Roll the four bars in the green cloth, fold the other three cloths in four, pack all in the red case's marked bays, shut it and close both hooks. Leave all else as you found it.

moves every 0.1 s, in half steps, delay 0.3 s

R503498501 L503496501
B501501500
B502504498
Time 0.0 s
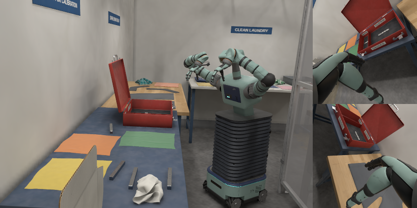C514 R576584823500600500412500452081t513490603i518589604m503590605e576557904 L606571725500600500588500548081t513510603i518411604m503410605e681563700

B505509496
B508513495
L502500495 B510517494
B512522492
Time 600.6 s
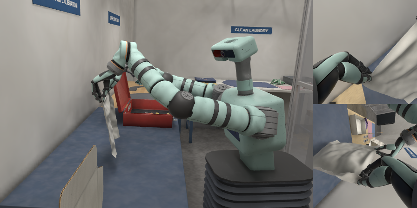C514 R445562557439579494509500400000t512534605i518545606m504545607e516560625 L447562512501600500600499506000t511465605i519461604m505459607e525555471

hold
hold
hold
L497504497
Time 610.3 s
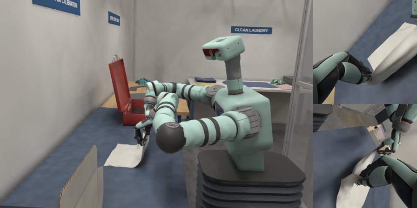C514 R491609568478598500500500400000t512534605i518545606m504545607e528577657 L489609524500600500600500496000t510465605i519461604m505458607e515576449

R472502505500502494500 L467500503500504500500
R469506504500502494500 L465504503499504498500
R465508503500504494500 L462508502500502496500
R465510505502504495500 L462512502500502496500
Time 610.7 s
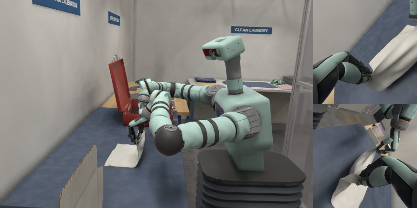C514 R485609569485599500498500400000t512534605i518545606m504545607e526577655 L482608525501600500600499494000t510465605i519461604m505458607e514579450

R465512505502502495500 L463514504500504494500
R465514503500502494500 L462516502500502494500
R465516503500502494500 L464516502500500494500
R467520504500504494500 L467518503500500494500
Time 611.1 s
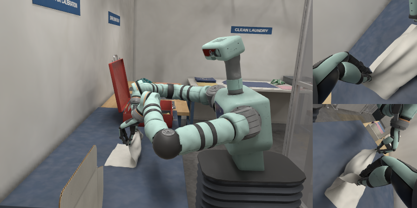C514 R478611570489599501496500400000t512534605i518545606m504545607e523578652 L474611526504600500600496492000t510465605i519461604m505458607e513583453

R467524504500504496500 L467522503500502494500
R469528504500504494500 L467526503500502494500
R470528506500504494500 L467530503500500494500
R472528505500504496500 L471530503500500494500
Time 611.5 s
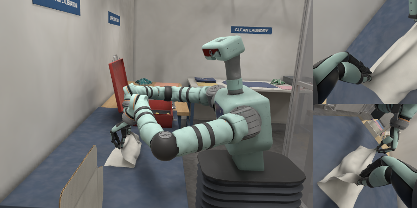C514 R469616571495600500494500400000t512534605i518545606m504545607e520581648 L466616527511599499599489491000t510465605i519461604m505458607e511586457

R477528503 L477528501500500496500
R484526502 L483524500499500498500
R487522501 L487520499499500498500
R490518502 L489520500501500497500
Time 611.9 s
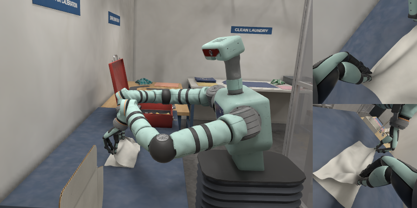C514 R463623572500600500491500400000t512534605i518545606m504545607e517585643 L459623528517599499598483491000t510465605i519461604m505458607e510590462

R492518501 L489518500499500498500
R494516500 L491516499499500498500
R494510502 L495512498499500498500
R498504501
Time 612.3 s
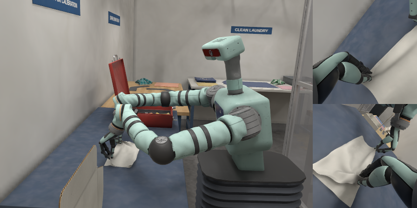C514 R460628572500600500491500400000t512534605i518545606m504545607e517588641 L455628528519598499598480491000t510465605i519461604m505458607e510593464

L501498497
hold
hold
R500500500 L499500498
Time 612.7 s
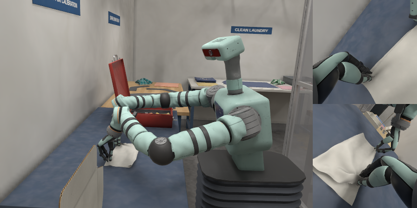C514 R458631573500600500491500400000t512534605i518545606m504545607e516590640 L454631528521598498597479491000t510465605i519461604m505458607e510594466

R500504500 L497502499501500502500
R498506501 L497504499501500504500
R498506501 L498504501500502504500
R500506500 L499504498500502504500
R500504500 L499502498
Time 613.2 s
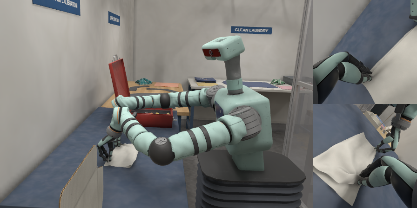C514 R458632572500600500491500400000t512534605i518545606m504545607e516590639 L454631528520598498598480491000t510465605i519461604m505458607e510594466

L500500500501500502500
hold
hold
hold
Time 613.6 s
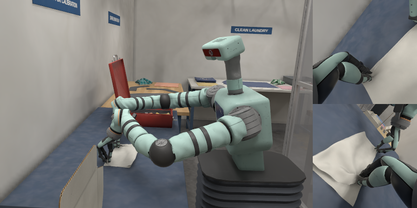C514 R458633572499600500491500400000t512534605i518545606m504545607e516591639 L453632529518598498598482491000t510465605i519461604m505458607e510595466

hold
R501502504t502513495i499492497m499493496
R500502506t501508497i499495498m499496497
R500502506t501497499i500504499m499504498
R501502508t501499500i500500499m500500499
Rt501493500i500506500m501505499
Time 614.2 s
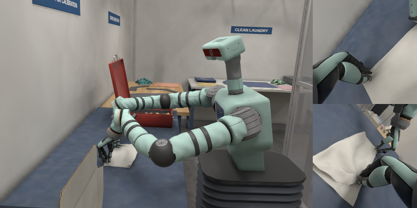C514 R458633573499600500491500400000t512535605i518545606m504545607e516591639 L453633529517598499598483491000t510465605i519461604m505458607e510596466

R503500507t501495500i500504500m501502499
R503500507t500489499i500508500m501507499 L501500497
R502500506t500492499i500502500m500503499
R502500506t500488499i500506500m500508500
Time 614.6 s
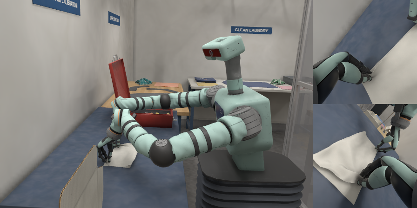C514 R457633574499600500491500400002t513533605i518547605m503548606e516591639 L453633529517598499598483491000t510465605i519461604m505458607e510596466

R502498506t500490499i500505500m500504500
R502500506t500491501i500511500m500507501
R502500506t500498501m500504501
R502498506t500497501i499512500m500507501
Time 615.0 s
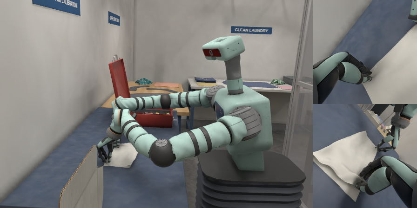C514 R458633575499600500491500400018t513523603i518554605m504554604e517591640 L453633529517598499598483491000t510465605i519461604m505458607e510596466

R503498503i499509500
R503500503t500494500i499510499m499508500
R501500504i500503500m499508500
Rt500495500i501498500m499508500
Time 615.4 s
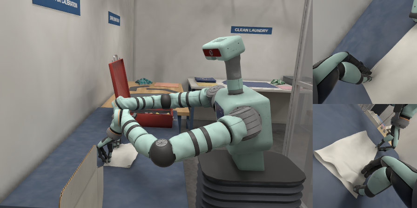C514 R458633577499600500491500400033t513517604i518564605m504561605e517591641 L453633529517598499598483491000t510465605i519461604m505458607e510596466

R503498501i501495501
Rt500500501
Rt500501500i500496500
Ri500496500m500500501
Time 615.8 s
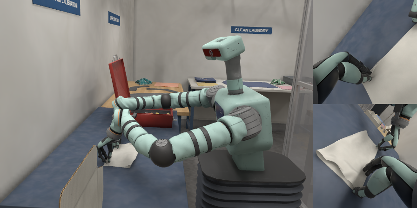C514 R458633578499600500491500400045t513512604i517571605m503568605e518591641 L453633529517598499598483491000t510465605i519461604m505458607e510596466

Rt500501500m501499501
Ri500497500m501499501
Rm501498500 Lt503489496i498503499m498504497
Lt503504499i500491501m498492499
Rm500497500 Lt503514499i500482501m499484498
Lt504516500i500480501m500485499
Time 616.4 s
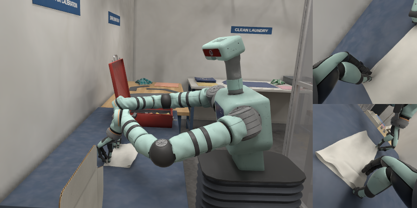C514 R458633578499600500491500400043t513512605i518566605m503570605e518591642 L453633529517598499598483491000t510465605i519461604m505458607e510596466

Li499485499m500489499
Rm500498501 Lt500506500i499491500
Ri500501500 Lt500501500i499494500m500497500
Lm500500501
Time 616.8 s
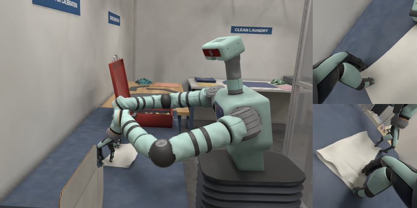C514 R458633578499600500491500400042t513512605i518565605m504567605e518591642 L453633528517598499598483491020t513477604i518446605m504444605e510596466

R502500499m500499500
Ri500501500
hold
Li501499501
Rm500501500 L502498499
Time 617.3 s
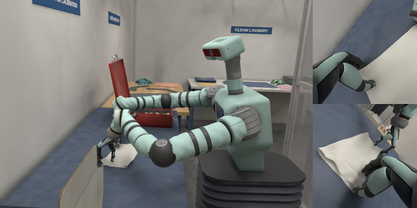C514 R458633578499600500491500400042t513512605i518566605m504566606e518591642 L453633528517599499598483491027t513480604i517440605m503441605e510596466

R502492499 L500490500i501500501
R502484499 L500484500501500502500t500501500m500499500
R502474499 L500476500500500504500i500501500
R504470500 L500470500
R506470500 L499470498501500504500
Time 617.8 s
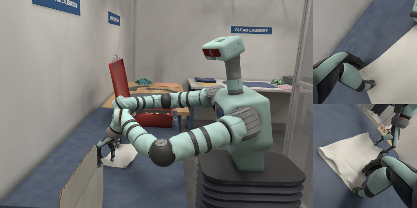C514 R458633578500600500491500400042t513512605i518566605m504566605e518591642 L452632529517599499598483491027t513480604i518439606m503441606e510595466

R504472499 L499472498501500504500m500499500
R504476499 L502476499500502504500
R506480498e496484500 L504478499500504504500t500502500i500499500m500499500
R510480498 L506478498501510504500
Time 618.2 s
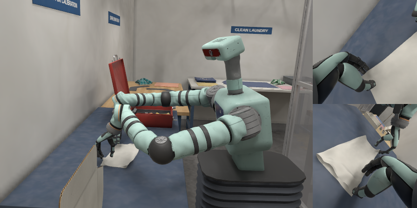C514 R458627578499600500491500400042t513512605i518566605m504566605e518588642 L452627528514599499599486491028t513481604i518440606m503440606e510593465

R514478497 L506480498501514502500t500502500i500498500m500498500
R517480495 L506480498500518504500
R520480496i500501500m500501500 L508480499500522504500t500502500i500498500m500498500
R522480496 L508480499501524504500
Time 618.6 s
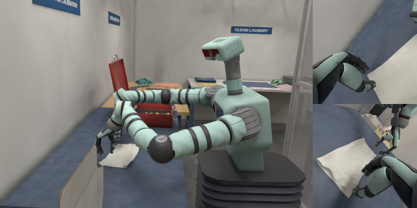C514 R459623577499600500491500400042t513512605i518566605m504566605e517585643 L452622528511599499598489485030t513482604i518439606m503439606e510591464

R522482496t500499500 L507480497501526504500t500503500i500498500m500498500
R524482495 L509482494501530504500
R525482492499498498500 L509482496503532503500i500498500m500498500
R526482494 L509482496503532503500t500502500
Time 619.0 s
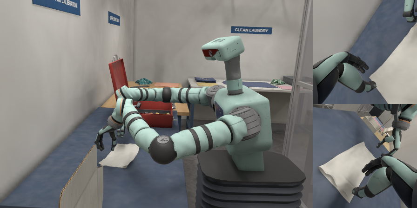C514 R463619577499600500491500400043t513512605i518567605m504567605e519583646 L453618528508600497595492469034t513484604i518437606m503437606e511591461

R526482494i500501500m500501500 L509482496501532504500t500502500i500498499m500498499e507512495
R526484494 L507484497501530504500
R526486494 L507486497503530503500t500502500i500498500m500498500
R526486494 L509486496503530503500
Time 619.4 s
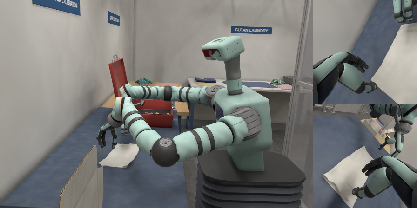C514 R468616575500600500492500400044t512511605i518567605m504567605e520581648 L454615527504600497584495447038t513486604i518435606m503435606e512591458

R524486495500498500500t500499500 L507486495503528501500t500502500i500498500m500498500
R520488496 L507486495503526501500
R518488497 L507488497503522501500t500502500
R517488495 L506488500501518502500i500499500m500499500
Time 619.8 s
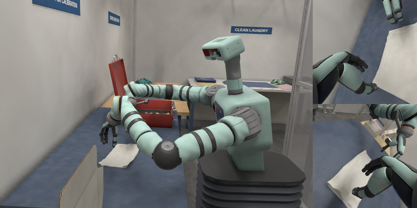C514 R473613574500600500492500400045t512511605i518568605m504568605e522579650 L456612527501600498570498429042t513488604i518433605m503433605e513593456

R514490497 L506488500501516502500
R508494499
R504496499
hold
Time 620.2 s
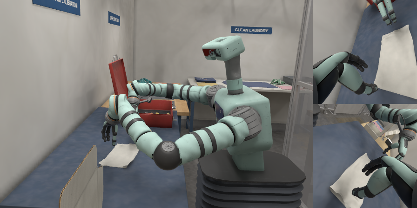C514 R477611573500600500493500400045t512510605i518568605m504568605e523578652 L456610526500600500558500418045t513490604i518432605m503432605e514593456

hold
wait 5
R501502493 L500502506500506500500
R502504484500502500500 L501506514500514500500
R501506480 L502506521500520500500
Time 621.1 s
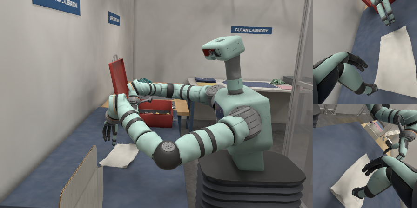C514 R477611573500600500493500400045t512510605i518568605m504568605e523578652 L457610526500600500556500417046t512490604i518432605m503432605e514593456

R502508478500502500500 L501508523500522500500
R503510475500504500500 L502510527501524502500
R502510473 L504512531503526501500
R501510471498504501500 L502512532500528500500
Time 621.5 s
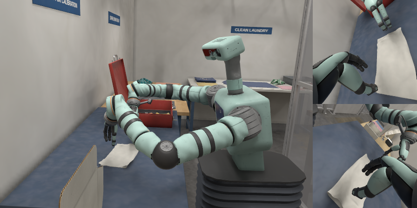C514 R477613570500600500492500400045t512510605i518568605m504568605e521578650 L456612530500600500546500411046t513490604i518432605m503431605e512594459

R501512470498506501500 L500514532500530500500
R503514471 L501514534500530500500
R503514469501504502500 L502514536501530502500
R503514469500504500500 L503514533501530502500
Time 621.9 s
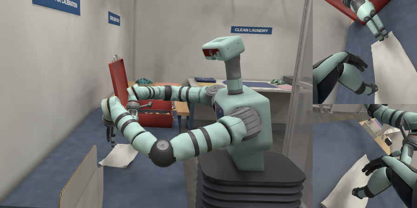C514 R477616564500600500488500401045t512510605i518568605m504568605e519580647 L456615536500600500527500404046t513490604i518432605m503431605e510595465

R501514471500504500500 L502516532500528500500
R502514473 L501516530500526500500
R503514475498504501500 L503516529501524502500
R502514478 L503516525501520502500
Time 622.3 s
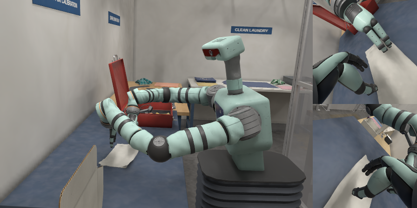C514 R477620557500600500485500401045t512510605i518568605m504568605e517582642 L456619544500600501504501400046t513490604i518432605m503431605e508596475

R503514480 L502514521500516500500
R501514487501502502500 L501514514500510500500
R503514490 L502514510501506502500
R503516492 L503516507
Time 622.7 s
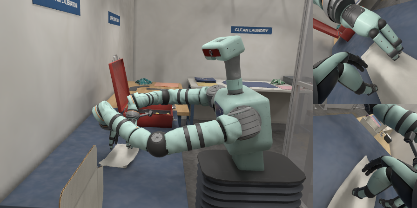C514 R477623552500600499483499401045t512510605i518568605m504568605e515584639 L456624550500600501487501401046t513490604i518432605m503431605e507595484

R502516495 L503516503
R501516497 L503516501
R504516499 L503516503500500500500
R504518499 L503516503
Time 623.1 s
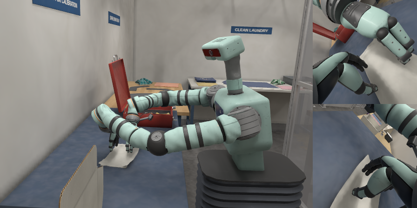C514 R477627550500600500482500402045t512510605i518568605m504568605e514587637 L455628553500600501482501402046t513490604i518432605m503431605e507596488

R503516497 L503516501
R501512497 L503514501
R501508497 L502510499
R502504499
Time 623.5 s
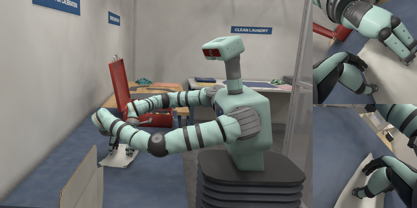C514 R477632550500600500482500402045t512510605i518568605m504568605e515589637 L455632553500600501482501402046t513490604i518432605m503431605e508598489

hold
L502502499
Rt501500500m500501500
Rt501503500i500497500m500497500 Lt500496500i500503500m500502500
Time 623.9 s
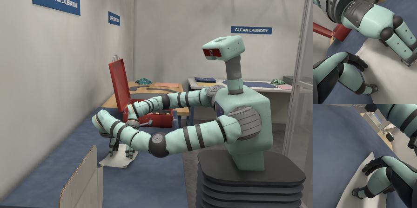C514 R477633549500600499482499402046t512510605i518568605m504568605e515591636 L455634553500600501482501402046t512490604i518432605m503432605e508598490

Rt501505500i500495500m500495500 Lt500494500i500505500m500504500
Li500505500
Rt500505500i500495500m500495500 Li500505500m500504500
Rt500505500i500495500m500495500 Lt501495500i500504500m500504500
Ri500495500m500495500 Li500504500m500504500
Rt500505500i500495500m500495500 Lt501496500i500504500m500504500
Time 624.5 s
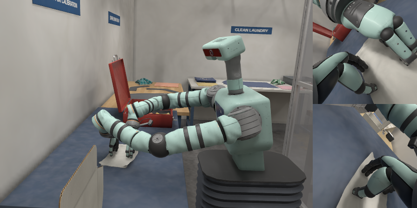C514 R477633549500600500482499402040t512512605i518564605m504564605e515591636 L455634553500600501482501402040t512488604i518435605m503435605e508598490

Rt500505500i500495500m500495500 Lt500496500i500504500m500504500
Rt501505500i500495500m500495500 Lt500496500i500504500m500504500
Rt501505500i500495500m500495500 Lt500496500i500504500m500504500
Rt501506500i500495500m500495500 Lt500496500i500504500m500504501
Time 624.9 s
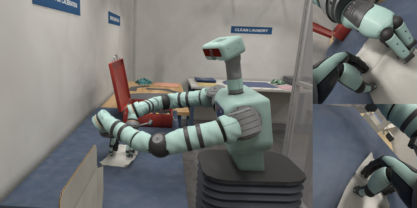C514 R477633549500600500482500402031t512515605i518559605m504559605e515591636 L455633553500600501482501402033t512485604i518440605m503439605e508598490

Rt500506500i500495500m500495500 Lt500495500i500504500m500504501
Rt500506500i500495500m500495500 Li500504500m500504500
Rt500506500i500495500m500495500 Lt500495500i500504500m500505500
Rt500506500i500495500m500495500 Lt501495500i500505500m500505500
